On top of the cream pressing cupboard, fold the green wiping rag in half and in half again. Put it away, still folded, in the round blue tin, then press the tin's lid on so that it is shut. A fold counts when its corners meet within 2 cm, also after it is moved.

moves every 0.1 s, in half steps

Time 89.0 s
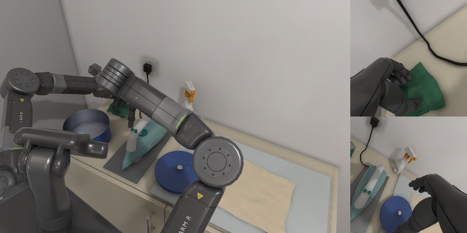C543 R479633397500600500558500582096t515488623i521606624m504606625r487607622l472604602e525600327 L439707488501600501462501407040t515481624i521426626m504426625r488425622l473423609e378626416

Li500498500m500498500
hold
Lm501498500
Lt500500501
Lt500496500i500505500m500505500r500505500l500504500
hold
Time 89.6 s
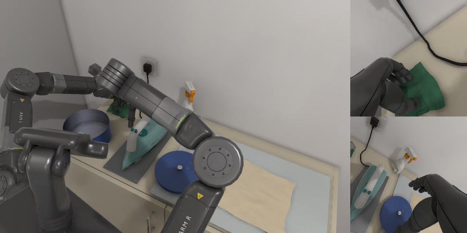C543 R479633397500600500558500582096t515488623i521606624m504606625r487607622l472604602e525600327 L439707488501600501462501407040t515480624i521426626m504425625r488426622l473423609e378626416

Lt500495500i500506500r500505500l500504500
Li500506500m500505500r500505500l500504500
Li500506500m500505500r500505500l500505500
L497506497t500494500i500506500m500505500r500506500
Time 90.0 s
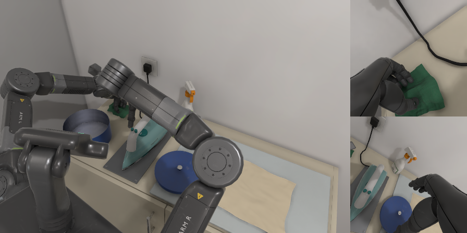C543 R479633397500600500558500582096t515488623i521606624m504606625r487607622l472604602e525600327 L439707488501600501462501407030t515479625i521434626m504433625r488433622l473430609e378626416

Li500506500m500505500r500506500l500505500
Lt500493500i500506500m500505500r500506500l500505500
Lt500493500i500506500m500505500r500506500l500505500
Lt500492500i500506500m500505500r500506500l500505500
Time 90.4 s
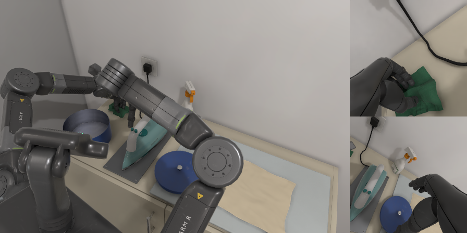C543 R479633397500600500558500582096t515488623i521606624m504606625r487607622l472604602e525600327 L439707488501600500462500407020t514475625i521441626m504439625r488441622l472436609e378626416

Lt500491499i500506500m500505500r500506500l500505500
Lt501491499i500506500m500505500r500506500l500505500
Lt501491499i500507499m500505500r500506500l500505500
L499506499t500492500i500507499m500505500r500506500l500505500
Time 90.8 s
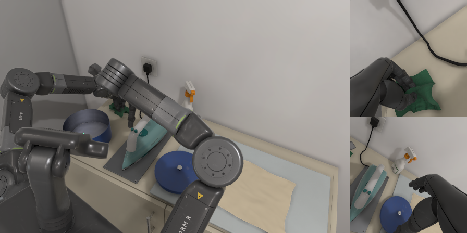C543 R479633397500600500558500582096t515488623i521606624m504606625r487607622l472604602e525600327 L439707488501600500462501407006t515468625i521448626m504445625r488448622l472442609e378626416

Lt500494500i500506499m500505500r500506499l500506500
Lt500493500m500505500l500506500
Lt500491499m500506500l500506500
Lt500490499r500501500
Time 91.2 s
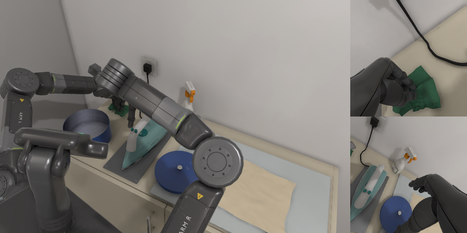C543 R479633397500600500558500582096t515488623i521606624m504606625r487607622l472604602e525600327 L439707488501600500462501407000t515466626i522452625m504451626r488453621l472449610e378626416

Lt500489498l501503500
Lt500488498
Lt501490498i499501500m500503499
Lt501486496i499504499m500504498
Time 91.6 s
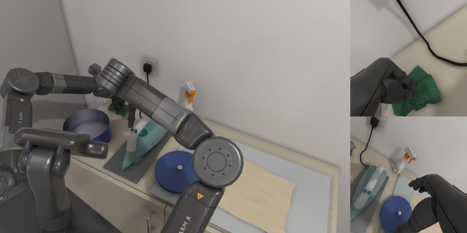C543 R479633397500600500558500582096t515488623i521606624m504606625r487607622l472604602e525600327 L439707488501600500462501407000t515464627i521450625m504452626r488453621l473451610e378626416

Lt501481494i499507497m501505497
L499506499t502480493i499508497m501505497
hold
hold
hold
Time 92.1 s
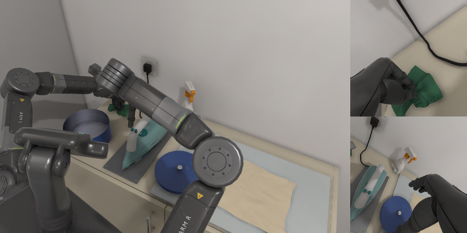C543 R479633397500600500558500582096t515488623i521606624m504606625r487607622l472604602e525600327 L439707488501600500462501407000t515463626i521450625m504452626r488453621l473451610e378626416

Lt501482495i499507498m500504498r500499500l499499500
L497504497t501493497i500497500m500494499r499491501l499495500
L497502497t500511499i500484501m500480501r499481501l497479501
Lt501517499i500476501m500474500r500473501l500472500
L500500497t500523499i499477500m500479500
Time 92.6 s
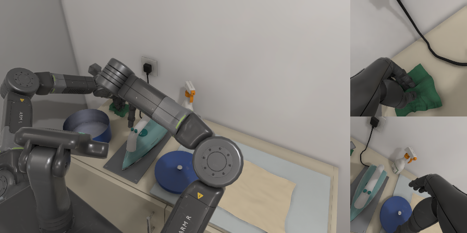C543 R479633397500600500558500582096t515488623i521606624m504606625r487607622l472604602e525600327 L439707488501600500462501407016t515470625i521441626m504436626r487436623l470434611e378625416

Lt500514499i499481498m501485499r501489499
L500502497t500505499i499485497m501491498r500495499l501496499
L500502497i500489497m500497499r500498499
L499502496i501498500m500501500
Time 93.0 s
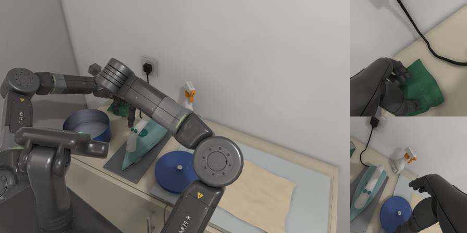C543 R479633397500600500558500582096t515488623i521606624m504606625r487607622l472604602e525600326 L439707488500600500462501407048t515484624i520419623m504421624r487424622l472422609e378625416

Li501500502m500499501
Lt501490500i500505502m500500501r500501500l500501500
L500502497t501482497i500508500m500502499
Lt502475495i500512499m500504499
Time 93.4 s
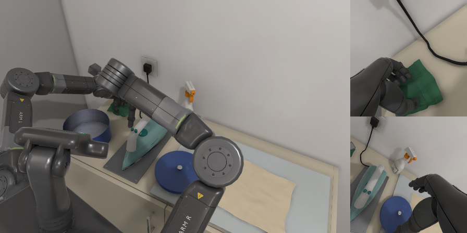C543 R479633397500600500558500582096t515488623i521606624m504606625r487607622l472604602e525600326 L439707488500600500462501407039t515476624i521422625m504422625r487424621l472422609e378625416

Lt501483496i500510499m500505499r500503500l500503500
L500500497t500495499i500505499m500504500r500504500l500504500
Lt499504502i500501500m500503500r500506500l500506500
Lt499507503i500499501m500502501
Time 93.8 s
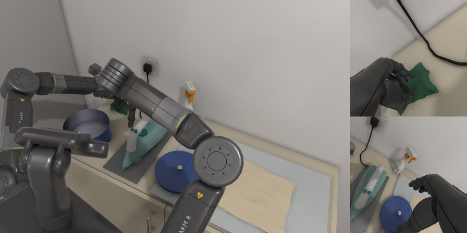C543 R479633397500600500558500582096t515488623i521606624m504606625r487607622l472604602e525600326 L439707488501600501462501407018t516462621i521431624m504427624r487428621l472426609e378626416

Lt499507503i500498501m500501501r500503500
Lt500505502r500502500l500502500
Lt500504501r500502500l500502500
Lm500501500r500502500l500502500
L499500496
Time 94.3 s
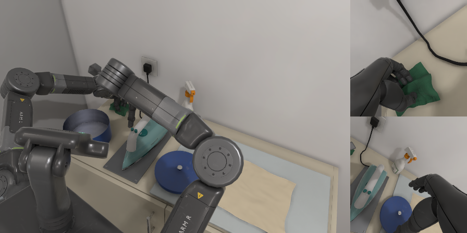C543 R479633397500600500558500582096t515488623i521606624m504606625r487607622l472604602e525600326 L439707488500600501462501407024t515468623i521429625m504429625r487433621l472431609e378625416

Lt500503501
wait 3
L500482497
L497464497
L487436498t500508500r500495500l501495500
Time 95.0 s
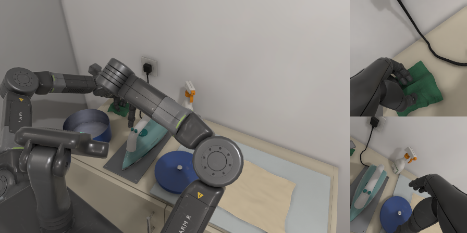C543 R479633397500600500558500582096t515488623i521606624m504606625r487607622l472604602e525600326 L439705488500600500463500407026t515470624i521429625m504429625r487433621l472431609e377625415

L477424497t500512500i500495500m500495500r500490500l501490500
L472430497
L477450497499502501500l500495500
L484474498
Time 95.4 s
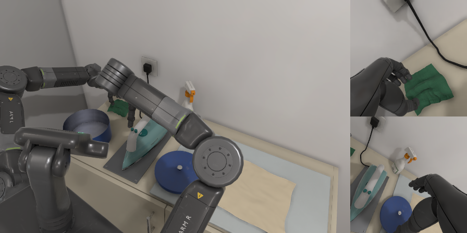C543 R479633397500600500558500582096t515488623i521606624m504606625r487607622l472604602e525600326 L434693488500600500462501407042t515482624i521424625m504424625r487424621l473421609e371622412

hold
hold
hold
L501494496
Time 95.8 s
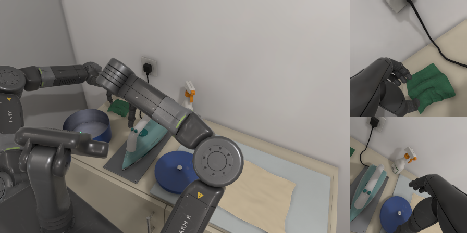C543 R479633397500600500558500582096t515488623i521606624m504606625r487607622l472604602e525600326 L434692488500600500462500408043t515482624i521424625m504424625r487423621l473421609e370622412

Lt500501500i500498501
Lt500507501i499491502m500509497r500506498l500501500
Lt500518501i497483501m501525480r501522488l502516497
Lt500525500i495477499m502531460r502534468l506535481
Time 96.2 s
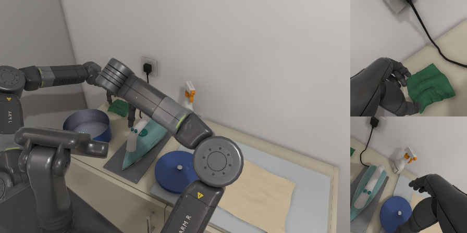C543 R479633397500600500558500582096t515488623i521606624m504606625r487607622l472604602e525600326 L434692488500600500462500408052t515494626i519411627m505442613r488438614l474431608e370622412

Lt500522498i495479497m501521460r502529453l506538460
Lt500514497i498488497m500508471r502515462l503523458
Li499496498m501501488l501506472
Lm500501494l500499488
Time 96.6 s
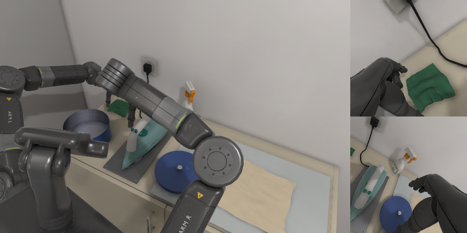C543 R479633397500600500558500582096t515488623i521606624m504606625r487607622l472604602e525600326 L434692488500600500462500408069t515512623i516398625m506456577r490460571l479462564e370622412

Lt500501500r500500495l501499495
Lm500500498r500499496
Lr500500498
Lr500500499l500500499
L501500499t500496501i499503500r500500499
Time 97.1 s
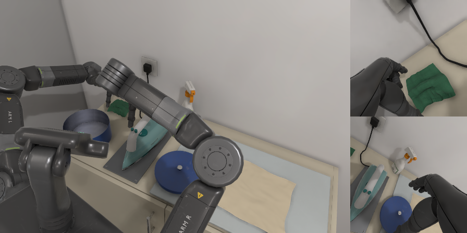C543 R479633397500600500558500582096t515488623i521606624m504606625r487607622l472604602e525600326 L434692488500600500462500408070t515512623i516399625m506456574r490460567l479461560e370622412

L507504499t500490501i499509500
L514508500t500488501i500510500
L517512500501500499500t500486501i500506499
L517512500t500488500i500507499
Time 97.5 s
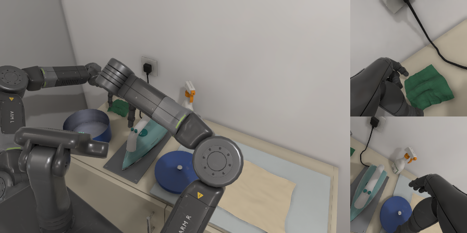C543 R479633397500600500558500582096t515488623i521606624m504606625r487607622l472604602e525600326 L436693489500600500462500408052t515500624i515410626m506456574r490460566l479461559e372622413

L516512502t500488500i500510500
L516510502503502500500t500489500i500511500
L516512502t500489500i500512500
L513510502t500491500i500505500
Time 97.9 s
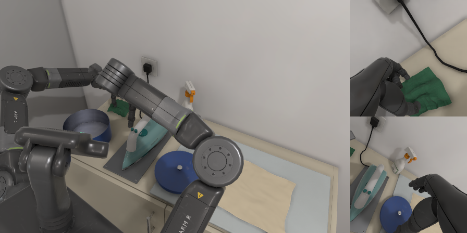C543 R479633397500600500558500582096t515488623i521606624m504606625r487607622l472604602e525600326 L439696489500600501461501408032t515486625i515422626m506456574r490460566l479461559e375623414

Lt500498500i500505500
L503500497t500498500
Li500503500
Lt501489498i501512498m500500498r500499498l500500499
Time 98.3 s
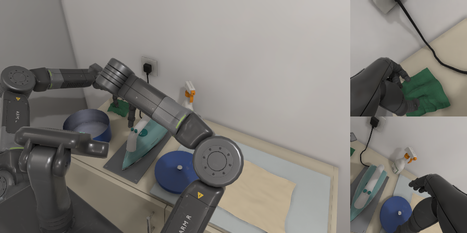C543 R479633397500600500558500582096t515488623i521606624m504606625r487607622l472604602e525600326 L440697490500600501461501408026t515482625i515426626m506456574r490460566l479461559e376623415

Lt500499500i500501500m500500501r500499500l500499500
L500506497t499500500m500500501l500500501
L500518497t499504501m500500501r500500501l500500501
L500526497t500501500
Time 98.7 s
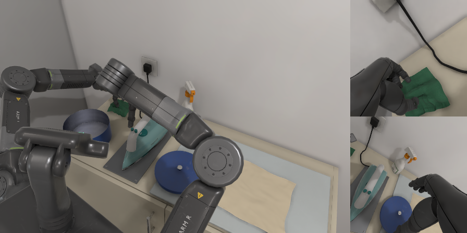C543 R479633397500600500558500582096t515488623i521606624m504606625r487607622l472604602e525600326 L440699490500600501461501408022t515479624i515428626m506456574r490459566l479461560e376624415

L500526497
L500524497500500500500i500499500
L500524497
L500522497
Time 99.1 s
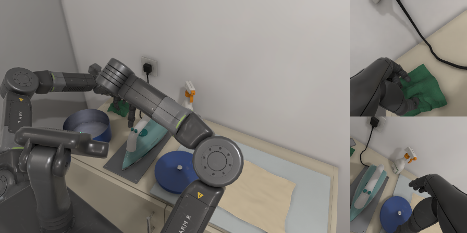C543 R479633397500600500558500582096t515488623i521606624m504606625r487607622l472604602e525600326 L440704490500600501461501408022t515479624i515427626m506456574r490459566l479461560e377625416

L500520497
L500512497
L500504497
L500502497
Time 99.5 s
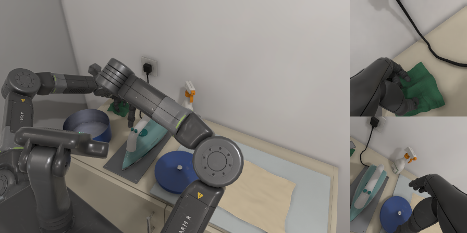C543 R479633397500600500558500582096t515488623i521606624m504606625r487607622l472604602e525600326 L440707490500600501461501408022t515479624i515427626m506456574r490459566l479461560e378626416

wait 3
L500504497t500501501
Li499500500
hold
hold
Lt501501500
hold
Lt502501500
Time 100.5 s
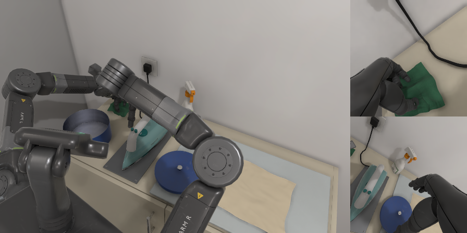C543 R479633397500600500558500582096t515488623i521606624m504606625r487607622l472604602e525600326 L440707490500600501461501408023t514480624i515427626m506456574r490459566l479461560e378626417

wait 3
L499506496499500501500
Lt502500500
hold
Li501500500
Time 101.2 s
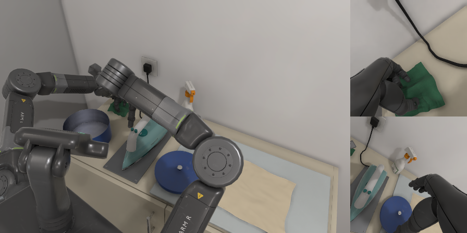C543 R479633397500600500558500582096t515488623i521606624m504606625r487607622l472604602e525600326 L440707490500600500461500408023t515480624i515426625m506456574r490459566l479461560e378627417

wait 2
Lt500496500i500505500
hold
Lt500495500
Lt500496500i500506500
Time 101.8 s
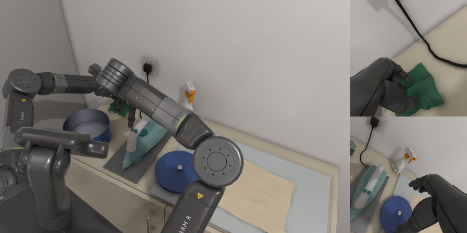C543 R479633397500600500558500582096t515488623i521606624m504606625r487607622l472604602e525600326 L440707490500600501461501408018t515476624i515429626m506457574r490459566l479461560e379627417

Lt500496500i500506500
Lt500496500i500506500
Lt500496500i501507500
Lt500496500i501508499
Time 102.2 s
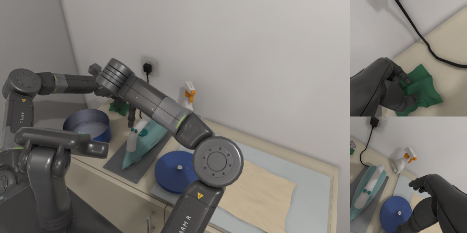C543 R479633397500600500558500582096t515488623i521606624m504606625r487607622l472604602e525600326 L440707490500600501461501408011t515471624i515433626m506457574r490459566l479461560e378626417

Lt500496500i501508499
Lt500496500i501508499
hold
Lt499496500i500504500
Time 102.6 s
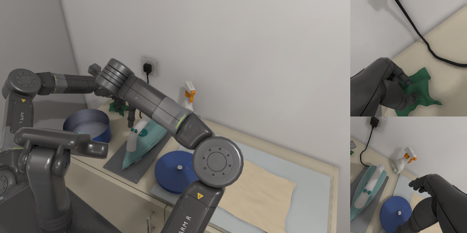C543 R479633397500600500558500582096t515488623i521606624m504606625r487607622l472604602e525600326 L440707490500600500461500408004t516468624i516442625m506457574r490459566l479461560e378627417

L499506499t499496500i500504500
Lt499495500i500504500
Lt500494500i501504500
Lt500493499i501504500
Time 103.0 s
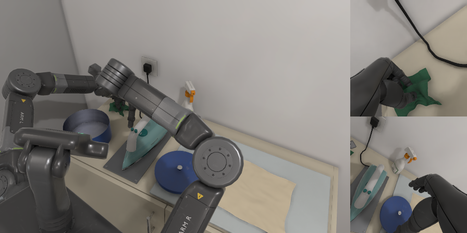C543 R479633397500600500558500582096t515488623i521606624m504606625r487607622l472604602e525600327 L440707489500600500461500408000t515467625i516446625m506457574r490459566l479461560e379627417

Lt500492499i501504500
Lt500492499i500505499
L499504499t500492499i500505498
Lt500491499i501505498
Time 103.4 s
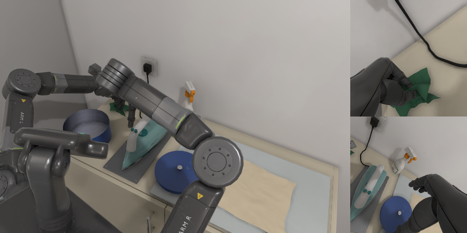C543 R479633397500600500558500582096t515488623i521606624m504606625r487607622l472604602e525600327 L440707489500600500461500408000t515463626i517448626m506457574r490459566l479461560e379627417

Lt500493499i500502500
Lt501491497i501507498m500500499r500500499l500500499
Lt501487495i502512496m500500497r500500497l501500497
Lt501484494i502514495
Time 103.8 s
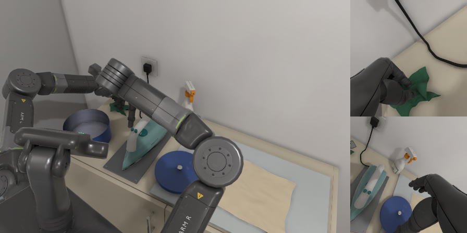C543 R479633397500600500558500582096t515488623i521606624m504606625r487607622l472604602e525600327 L440707490500600500461500408000t515463626i517448626m506456573r490459565l479461559e379627417

Lm500500497r500500497
Lm500500497r500500497l501500497
Lm500500497
Lm500500497r500500497
Lm500500497r500500497l500500498
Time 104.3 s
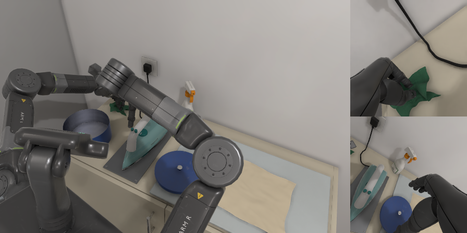C543 R479633397500600500558500582096t515488623i521606624m504606625r487607622l472604602e525600326 L440707490500600500461500408000t515463625i517449626m506456568r491460561l480461555e379627417

L500496497t501484495m500500497l500500498
L499488499499502501500t501485495i502511496m500500497r500499497l500499498
L499478499494504503500t501486495m500500497
L499460499490506504500t501487496i502510497m500499498r499499498l500499499
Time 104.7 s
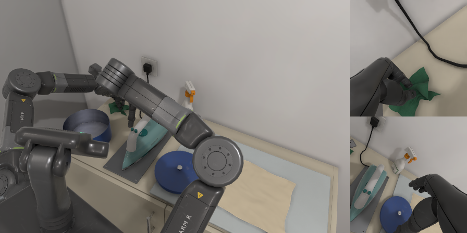C543 R479633397500600500558500582096t515488623i521606624m504606625r487607622l472604602e525600326 L440705490499600499460498408000t515463625i517449626m506456565r491459558l479460552e378627417

L499446496487508507500r499499499l500499499
R501498496 L499438493486510508500m500499499
L499438490486510508500t501486496r500498499l500499499
L499446487486510505500l500499500
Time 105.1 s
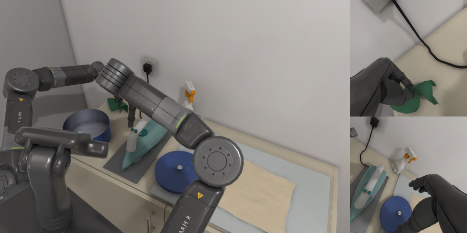C543 R479633397500600500558500582096t515488623i521606624m504606625r487607622l472604602e525600326 L439695489494599490455488411000t515463626i517449625m506455563r490458557l479459551e378625416

L497456489489508505500m500500501r500499500
L497472491
hold
hold
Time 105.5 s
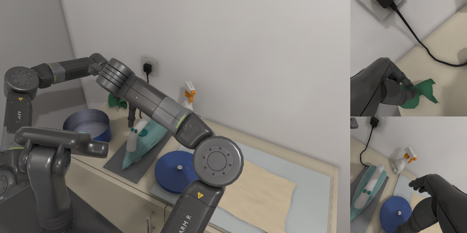C543 R479633397500600500558500582096t515488623i521606624m504606625r487607622l472604602e525600326 L439690487491599485452483414000t515463626i517449625m506455564r490457557l478458552e379624416

L500498497500500500500
hold
hold
hold
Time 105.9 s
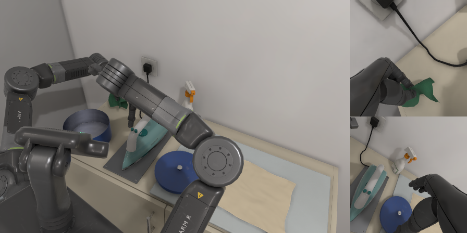C543 R479633397500600500558500582096t515488623i521606624m504606625r487607622l472604602e525600326 L439690487492598485452483414000t515463626i517449625m506455564r490457557l478458552e379624416

hold
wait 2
L496498493493502504500
L492500489484502510500
L486502483476504515500
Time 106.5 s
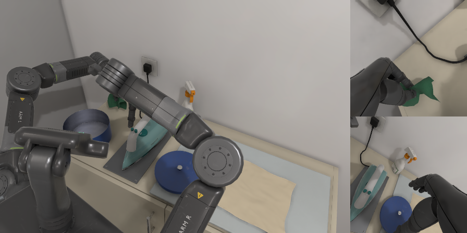C543 R479633397500600500558500582096t515488623i521606624m504606625r487607622l472604602e525600326 L437690486488597479452476416000t515463626i517449625m506455564r490457557l478458552e380625416

L485504479471504519500
L482506476469506519500
L482506476467506521500
L481506477467504521500
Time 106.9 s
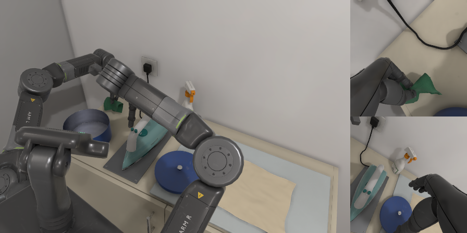C543 R479633397500600500558500582096t515488623i521606624m504606625r487607622l472604602e525600326 L433691482475588460454453425000t515463626i517449626m506455564r490457557l478458552e388627419

L482504476469504519500
L485504479473504515500
L488502481479504512500
L492500489
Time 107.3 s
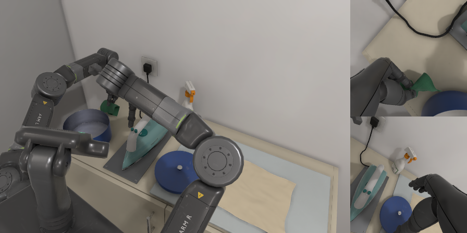C543 R479633397500600500558500582096t515488623i521606624m504606625r487607622l472604602e525600326 L430692478466578447458437435000t515463626i517449626m506455564r490457557l478458552e397632421

L496498493496502504500
hold
hold
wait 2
L501508499t501486496i501511496
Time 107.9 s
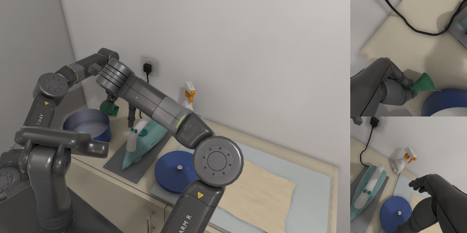C543 R479633397500600500558500582096t515488623i521606624m504606625r487607622l472604602e525600326 L430692478465577446458436436000t515463626i517449626m506455564r490457557l478458552e398632421

L503520500t501485496
L506528503m500500499
L507528507r500500499
L511524512501500499500l500500499
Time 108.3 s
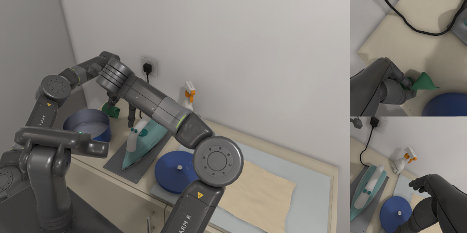C543 R479633397500600500558500582096t515488623i521606624m504606625r487607622l472604602e525600326 L431697479465577446458436436000t514462626i517449625m506455563r490457557l478458552e400636422

L512522516506500497500
L514518517510500493500e501524504
L514516517516500490500
L512514516519498488500
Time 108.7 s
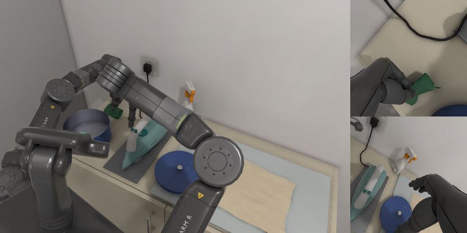C543 R479633397500600500558500582096t515488623i521606624m504606625r487607622l472604602e525600326 L433702483467581451456441433000t514462626i517449626m506455563r490457556l478458551e401640423

L514514517519498488500
L512514516519500488500
L511514514516500490500
L508508509510500493500
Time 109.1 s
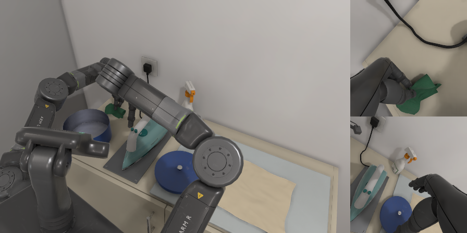C543 R479633397500600500558500582096t515488623i521606624m504606625r487607622l472604602e525600326 L436705487474588460452453426000t514462626i517449625m506455563r490457556l478458551e396639423

L503502503
hold
hold
hold
hold
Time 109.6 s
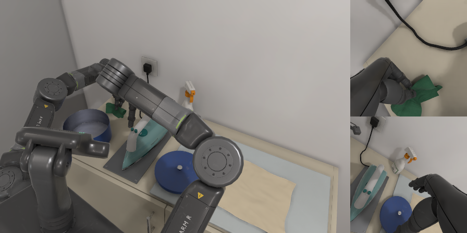C543 R479633397500600500558500582096t515488623i521606624m504606625r487607622l472604602e525600326 L436706487475589462451454425000t514462626i517449625m506455563r490457556l478458551e396639423

L511496495499498496500
L523494495496494490500
L531494495496492484500
L531496495500494483500
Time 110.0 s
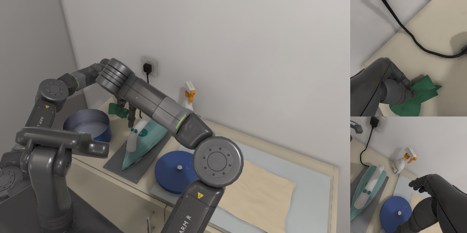C543 R479633397500600500558500582096t515488623i521606624m504606625r487607622l472604602e525600326 L440705487481589459451456425000t514462626i517449625m506455563r490457556l478458551e397640423

L530500493505494485500
L527500493506496486500
L518498496504498490500
hold
